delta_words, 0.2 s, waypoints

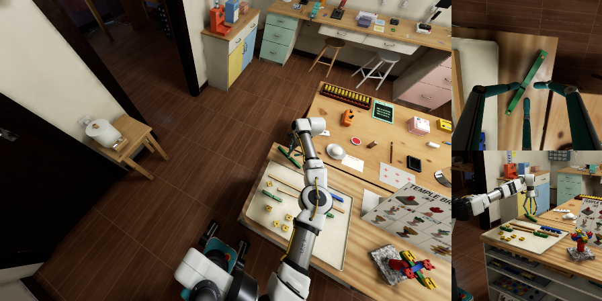R 428 877 454, 0 100 -1, 81 1 59, 35, tips 0 -24 200, 21 12 200, -21 12 200. Base. Camera 932, 0 88 48, 100 0 0

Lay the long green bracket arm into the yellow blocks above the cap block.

R down 15 near 1 close 1t500500500i500500500m500500500 B500500500
